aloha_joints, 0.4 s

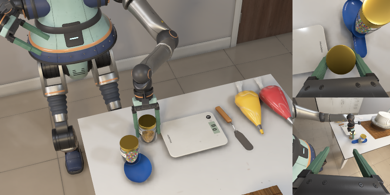R joints 44 63 -3 144 -72 74 6, 306 -122 312, 34 76 -55, 92 -40 2, 80. L joints 59 27 -53 81 -133 87 34, 588 175 42, 35 -4 -94, -10 -100 0, 65. Torso joints 283. Camera 1558 -74 1182, -70 18 -69, 28 96 -4
[1.022, 0.473, -0.932, 1.407, -2.322, 1.516, 0.593, 0.82, 0.760, 1.108, -0.053, 2.510, -1.250, 1.298, 0.101, 1.00, 0.283]

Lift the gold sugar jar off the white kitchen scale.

[1.011, 0.475, -0.935, 1.403, -2.327, 1.499, 0.592, 0.70, 0.761, 1.107, -0.055, 2.510, -1.251, 1.298, 0.102, 1.00, 0.283]
